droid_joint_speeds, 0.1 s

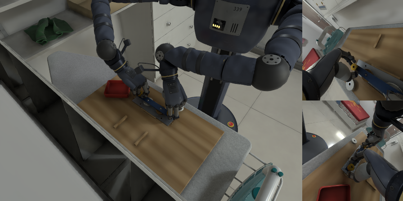R joints 95 63 -109 107 122 -55 -65, 445 -220 933, -1 -1 -100, -5 100 -1, 27, tips 15 26 124, 24 68 126, 5 68 125, -10 43 56, -22 42 51. L joints 87 -4 -100 91 63 -109 140, 472 -58 934, 0 0 -100, -69 -73 0, 27, tips 15 -26 124, 24 -68 125, 6 -68 125, -10 -42 57, -22 -41 52. Torso joints 703. Base. Camera 859 129 1536, -52 -36 -78, -52 85 -5

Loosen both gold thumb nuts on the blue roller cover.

[0.21, 0.26, -0.28, 0.52, -1.11, 0.65, 1.95, 0.66, 0.000, 0.000, 0.000, 0.000, 0.000, 0.000, 0.011, -0.008, 0.000, 0.000, 0.000, 0.000, -0.001, -0.012, 0.012, 0.16, 0.35, -0.18, 0.53, -0.41, 0.69, -0.91, 0.65, 0.000, 0.000, 0.000, -0.009, 0.007, 0.001, 0.000, 0.000, 0.000, 0.000, 0.000, 0.000, -0.001, 0.013, 0.034, 0.000, 0.000, 0.000, 0.00]
